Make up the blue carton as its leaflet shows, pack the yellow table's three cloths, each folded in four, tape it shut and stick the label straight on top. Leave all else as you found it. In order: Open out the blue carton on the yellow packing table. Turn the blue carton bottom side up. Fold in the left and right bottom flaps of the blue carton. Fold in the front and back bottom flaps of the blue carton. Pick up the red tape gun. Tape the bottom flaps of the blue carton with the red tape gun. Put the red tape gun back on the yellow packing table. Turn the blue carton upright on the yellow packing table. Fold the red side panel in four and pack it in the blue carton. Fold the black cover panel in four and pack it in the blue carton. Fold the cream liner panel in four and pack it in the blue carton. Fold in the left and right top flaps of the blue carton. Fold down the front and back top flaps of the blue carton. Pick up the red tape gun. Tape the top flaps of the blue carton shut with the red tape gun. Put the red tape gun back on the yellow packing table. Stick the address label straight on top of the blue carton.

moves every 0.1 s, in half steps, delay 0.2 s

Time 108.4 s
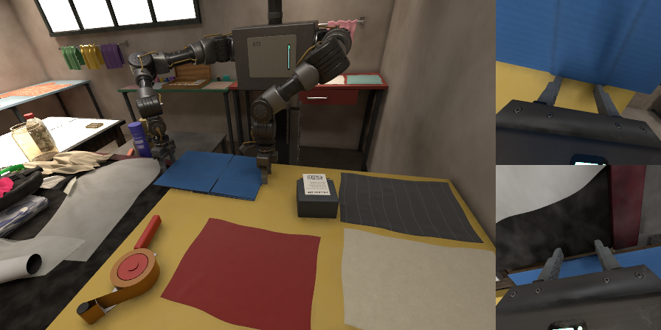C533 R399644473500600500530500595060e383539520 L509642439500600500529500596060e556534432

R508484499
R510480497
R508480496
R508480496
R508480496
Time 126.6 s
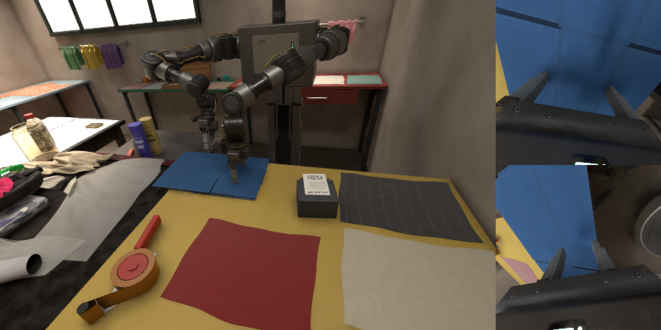C533 R446629489498588453525546585050e389545538 L481639446499600500528500596110e533543467

R508502516468486489500
R502504511467486491500
R497506508466486493500
R497508508466486493500
R497508508465486494500
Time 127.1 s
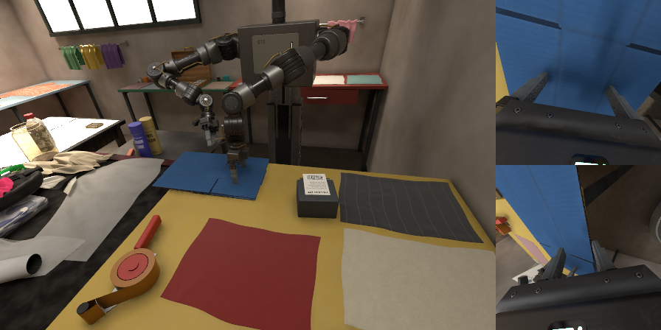C533 R448630493512573433522564574050e383561573 L481639446500600500528500596110e533543467

R497508508465486494500
R498508503468486497500
R498508499474488499500
R500508497476488500500
R500508497477488498500
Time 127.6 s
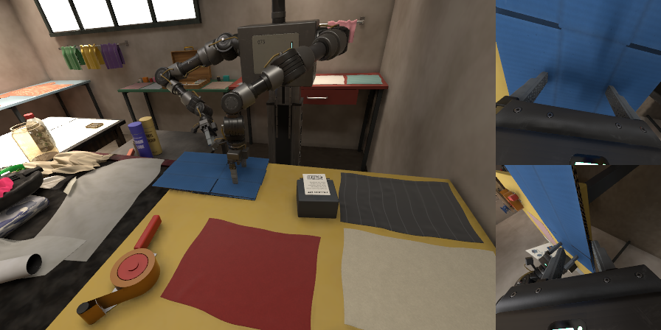C533 R448632495524552418517581556050e385567585 L481639446499600500528500596110e533543467

R498510499478488499500
R500510497480490500500e505514496
R499506492486494500500
R498502486
R497500488
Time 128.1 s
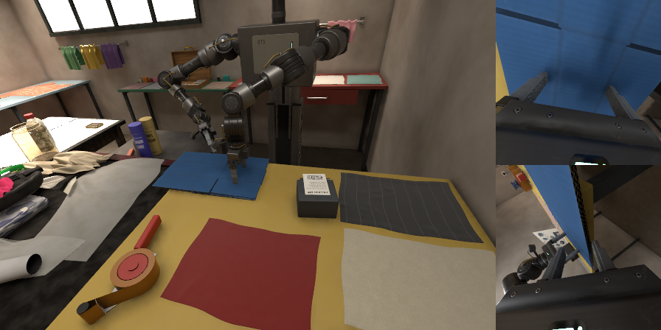C533 R448634495533536413512590541050e386570586 L481639446499600500528500596110e533543467

hold
hold
hold
R498502496
R497502493
R499500492
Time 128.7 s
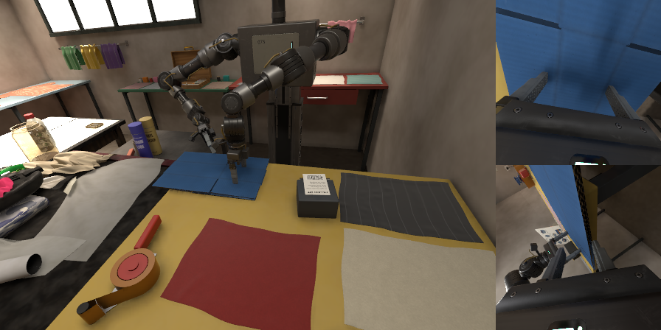C533 R447634493533534412512591540050e386571585 L481639446499600500528500596110e533543467

R499500492
R497500490
R497500488
R497496490
R497492490
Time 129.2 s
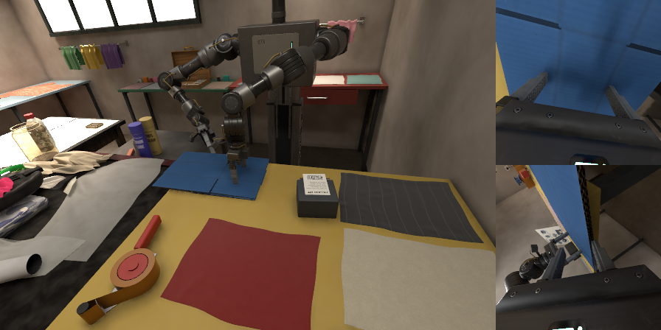C533 R447633491533534412513591540051e386571584 L481639446499600500528500596110e533543467

R497492493
R497492493
R497492493
R497490493
R499490492
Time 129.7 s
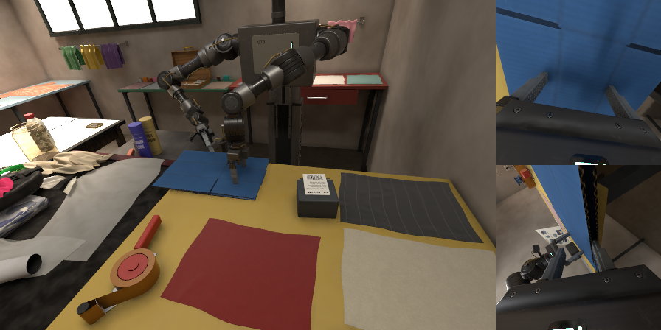C533 R446631490533534412512591540051e386570584 L481639446499600500528500596110e533543467

R499490492
R497492490
R497492490
R497490488
R495490487
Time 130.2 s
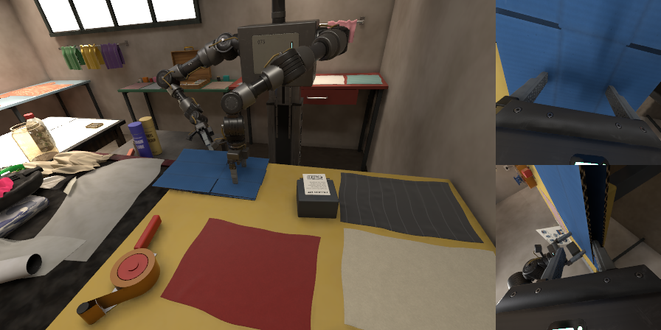C533 R446630489533535412512591541051e385568584 L481639446499600500528500596110e533543467

R495492487
R497492488
R498494489
hold
hold
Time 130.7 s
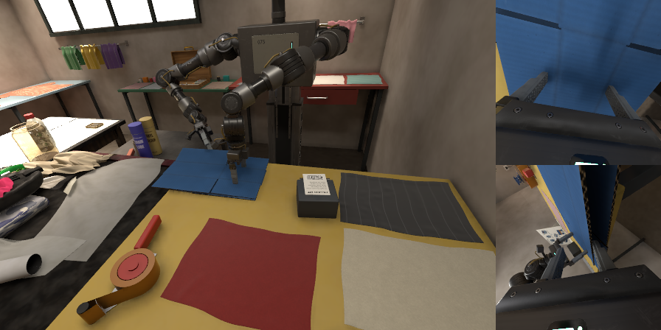C533 R445628487534535413512590541051e385567583 L481639445499600500527500596110e533543467

hold
R505500489496502502494
R513504485493504503490
R518506481490506503500
R518506481490506503489
R520506480492504504500
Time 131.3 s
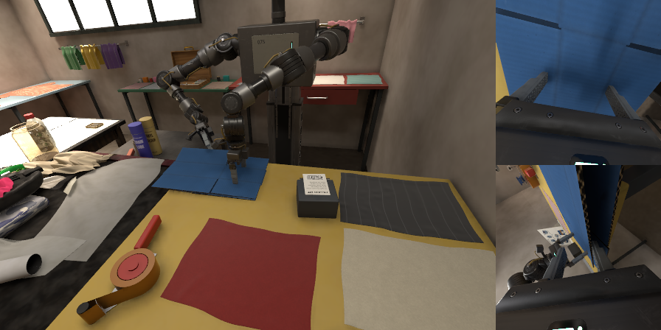C533 R447629486531533411511592538042e386571581 L481639445500600500527500596110e533543467

R520506480492504504495
R520506482490504503500
R520506482490504503494
R520508482493504503500
R518506481493504503495
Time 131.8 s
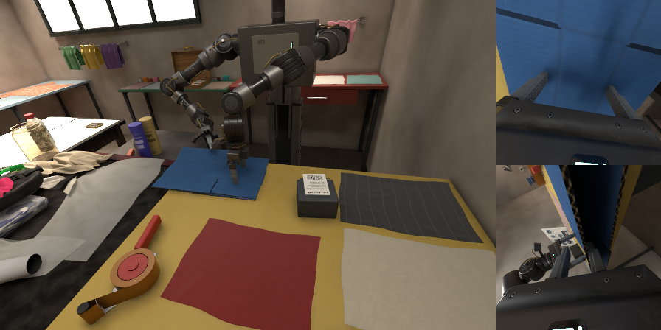C533 R452631482527527408509595531027e391579578 L481639445500600500528500596110e533543467

R518506481490504503500
R520504480490504503500e521530478
hold
hold
hold
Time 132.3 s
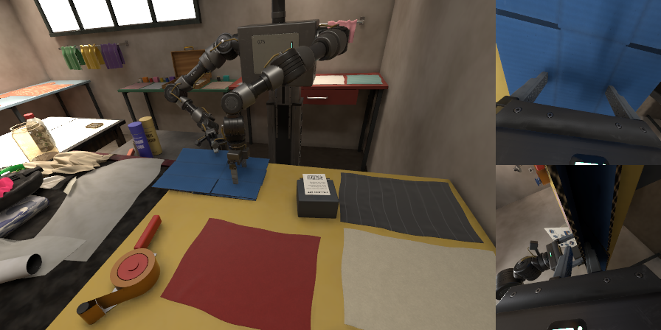C533 R455633479523523406507596526023e395586574 L482639445500600500528500596110e533543467

R502504497498500499491
R501508498500500500477
R502512501
R500510500
hold
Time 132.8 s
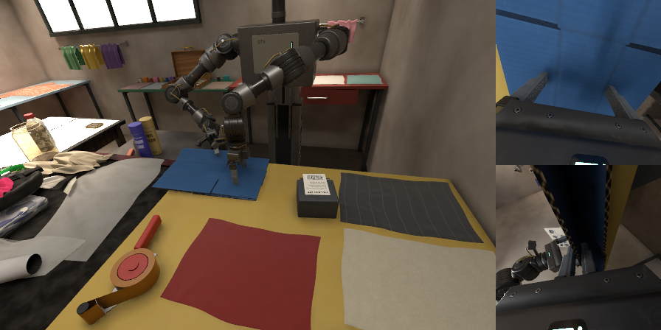C533 R456635479523524406507596526003e395586574 L482639445500600500528500596110e533543467

hold
hold
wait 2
L507498505500502500460
L513484502500504500460
L525476496500502500460
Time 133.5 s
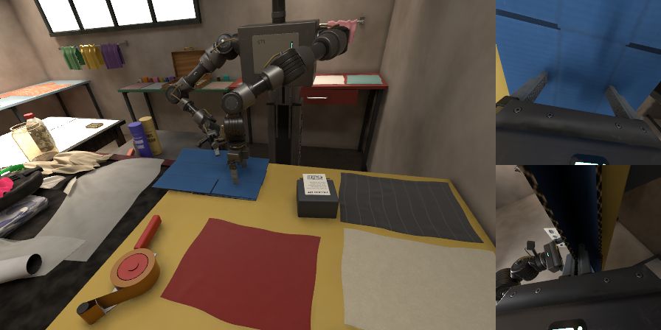C533 R456635480523523406507596525003e395587575 L482639445500600500528500596110e534542466

L535476493500502500460
R503502502 L544484490500500500467
L547492489500500500500
L548496488
L547500489
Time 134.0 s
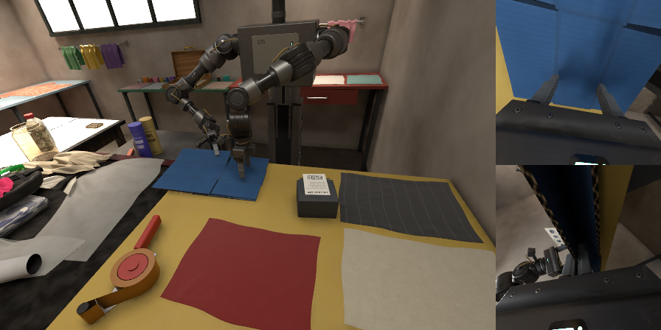C533 R455635479523522405507597525003e396587575 L491635444500600500529500596060e544537458

L544504490
L541508490
L537512492
L533514492
L521508495
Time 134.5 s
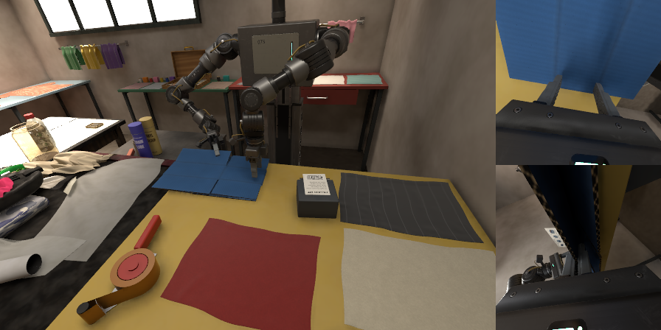C533 R455635479523522405507597525003e396587575 L501635441500600500529500596060e555537452

hold
L500500500
hold
hold
L500506500
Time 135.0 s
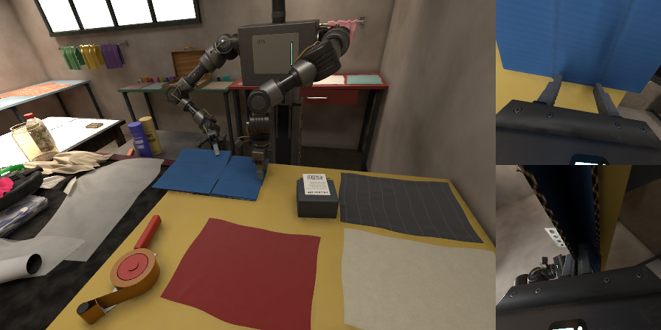C533 R455635479523522405507597525003e396587575 L504637441500600500529500596060e557537451

L498512499
L496516499e489508505
L496514499e489504505
L497510500
hold
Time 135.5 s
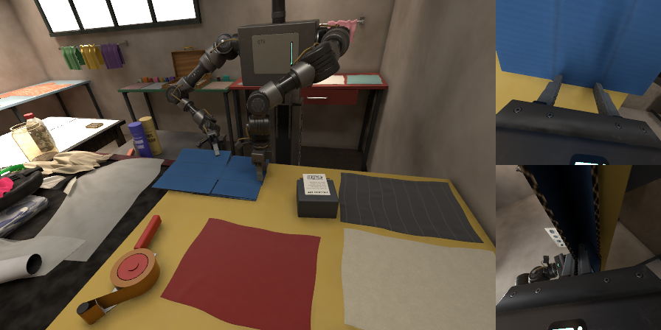C533 R456635479523522405507597525003e396587575 L504639440500600500529500596060e555539452

hold
R501486498
R503474500
R504468498 L501502498
R504470498 L501502498
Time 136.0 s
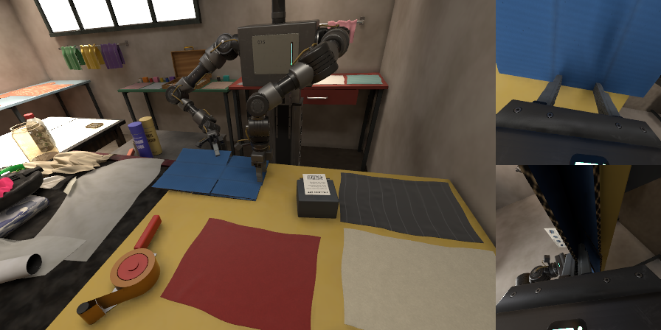C533 R456634479523523405507597525003e395586575 L504640440500600500529500596060e555538452

R505466496 L501502498
R507464497 L501502498
R510460497 L501500498
R512462497
R513462495 L501502498
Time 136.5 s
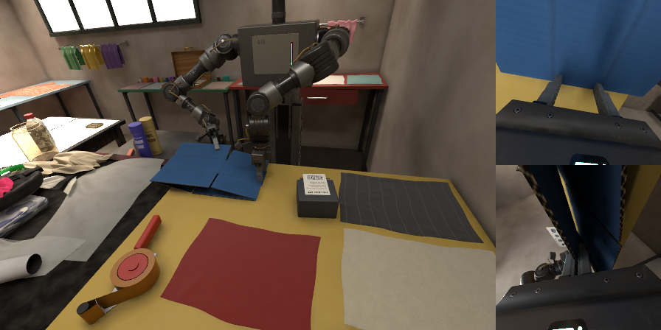C533 R457625479523524406506596526003e393583575 L504639440500600500529500596060e556538452

R513466495 L501502498
R510478497
hold
hold
hold
